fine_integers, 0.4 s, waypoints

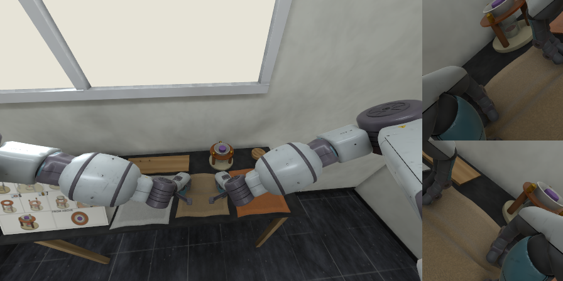R 514 -90 21, 2 0 -100, 99 13 2, 28, tips 21 36 152, 30 82 154, 6 87 154. L 524 92 22, 3 0 -100, -96 26 -3, 27, tips 22 -37 152, 30 -84 154, 6 -85 154. Base. Head -5 42. Camera 159 -7 692, 74 -6 -67, -9 -100 0
51419,-8972,2111,20578,23500,232,2828,2140,3564,15243,2962,8188,15392,581,8676,15385,52443,9224,2174,-18919,24773,-254,2747,2188,-3654,15221,2971,-8404,15415,587,-8479,15392,0,0,0,-872,7333

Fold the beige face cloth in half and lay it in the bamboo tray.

51407,-9042,1784,20611,23500,194,11,2340,5416,14727,2965,6910,15076,586,7826,15197,52491,9324,1889,-18920,24767,-235,0,2381,-5542,14691,2981,-7050,15091,586,-7707,15193,5,0,0,-872,7333
